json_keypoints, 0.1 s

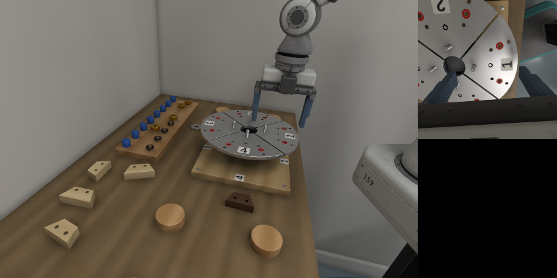R 346 -182 139, 0 0 -100, -96 29 0, 103. Base. Camera 575 338 388, -10 -86 -51, -99 9 6
{"arm": {"points": [345.4, -181.8, 258.7, 404.5, -199.2, 138.7, 286.7, -163.9, 138.7]}, "base": [0.0, 0.0, 0.000]}

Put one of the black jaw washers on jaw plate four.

{"arm": {"points": [382.7, -188.1, 262.6, 426.1, -192.7, 142.6, 339.2, -182.6, 142.6]}, "base": [0.2, 0.0, 0.000]}
